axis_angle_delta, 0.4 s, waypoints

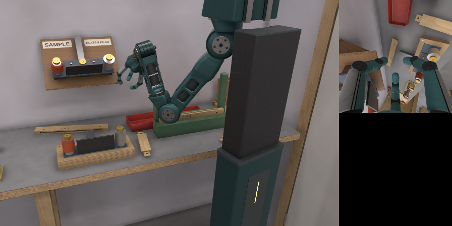R 451 197 298, 48 18 -86, -73 62 -28, 41, tips 0 -29 152, 25 15 153, -25 14 152. Base. Camera -706 770 745, 74 -52 -42, -56 -83 2

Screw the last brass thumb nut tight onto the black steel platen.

position: 4.7 -12.3 3.8; rotation: 0.39 -0.32 -0.87 27.1; gripper: 4.1; thumb: 0.0 0.0 0.0; index: 0.0 0.0 0.0; middle: 0.0 0.0 0.0
base: 0.0 0.0 0.0
